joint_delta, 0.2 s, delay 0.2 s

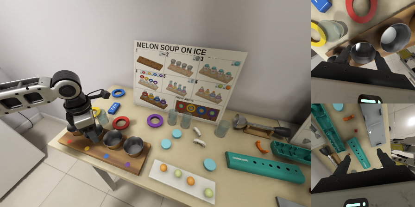R joints 101 92 -88 130 -82 100 -36, 293 -362 162, 0 0 -100, -96 27 0, 79. L joints 63 72 -71 123 80 -89 0, 351 289 52, 0 -1 -100, -77 -64 0, 68. Torso joints 381. Base. Head 10 42. Camera 122 15 441, 73 13 -67, 17 -98 0

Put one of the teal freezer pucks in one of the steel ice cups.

R500501500500500500500500 L513498510503516480505510 B500500500
